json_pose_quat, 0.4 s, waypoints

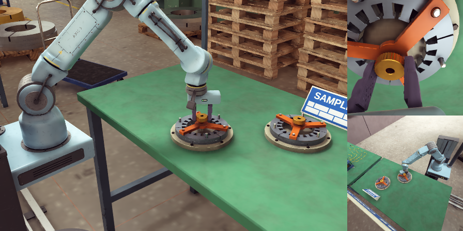R 435 -359 71, 0 1 -100, -74 68 0, 39. Base. Camera -343 -1116 636, 59 66 -46, 74 -68 -2
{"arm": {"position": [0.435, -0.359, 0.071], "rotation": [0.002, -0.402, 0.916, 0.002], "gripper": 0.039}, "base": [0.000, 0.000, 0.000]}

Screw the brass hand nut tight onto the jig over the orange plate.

{"arm": {"position": [0.449, -0.354, 0.071], "rotation": [0.003, -0.057, 0.998, 0.001], "gripper": 0.028}}
